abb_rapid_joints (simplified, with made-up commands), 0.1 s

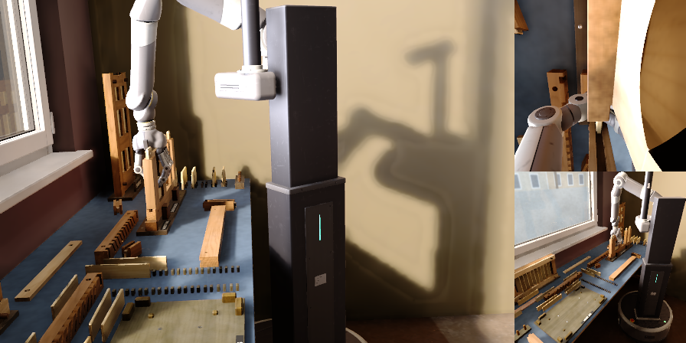R joints -79 57 -24 118 -119 -25 -40, 302 335 150, 1 -10 -100, -55 -83 8, 4, tips 0 -15 175, 30 12 178, 0 13 178, -30 13 177. Torso joints 980. Base. Camera -1325 980 529, 82 -53 -21, -55 -83 -4
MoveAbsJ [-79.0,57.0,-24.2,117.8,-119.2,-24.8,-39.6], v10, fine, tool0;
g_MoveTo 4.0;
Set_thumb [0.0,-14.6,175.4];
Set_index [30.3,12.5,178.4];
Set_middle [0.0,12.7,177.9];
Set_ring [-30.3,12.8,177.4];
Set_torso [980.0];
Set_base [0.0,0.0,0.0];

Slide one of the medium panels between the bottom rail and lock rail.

MoveAbsJ [-78.9,57.1,-24.1,117.7,-119.2,-24.7,-39.7], v10, fine, tool0;
g_MoveTo 6.3;
Set_thumb [0.0,-16.7,175.5];
Set_index [30.3,14.6,178.4];
Set_middle [0.0,14.7,177.9];
Set_ring [-30.3,14.9,177.4];
